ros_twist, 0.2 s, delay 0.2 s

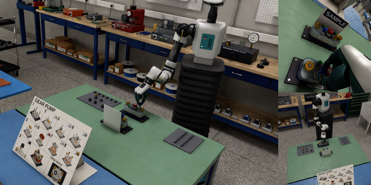R 464 -348 99, 1 0 -100, 80 -61 1, 2, tips 16 35 124, 16 59 125, 7 45 63, -10 42 56, -22 42 51. Base. Camera 1978 -21 905, -88 -20 -43, -26 96 9

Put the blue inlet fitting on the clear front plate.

twist: {linear: {x: -0.001, y: -0.001, z: -0.004}, angular: {x: 0.00, y: 0.00, z: 0.00}}
gripper: {position: 0.000}
thumb: {thumb_x: 0.000, thumb_y: 0.000, thumb_z: 0.000}
index: {index_x: 0.000, index_y: 0.000, index_z: 0.000}
middle: {middle_x: 0.000, middle_y: 0.000, middle_z: 0.000}
ring: {ring_x: 0.000, ring_y: 0.000, ring_z: 0.000}
little: {little_x: 0.000, little_y: 0.000, little_z: 0.000}
cmd_vel: {linear: {x: 0.000, y: 0.000}, angular: {z: 0.00}}
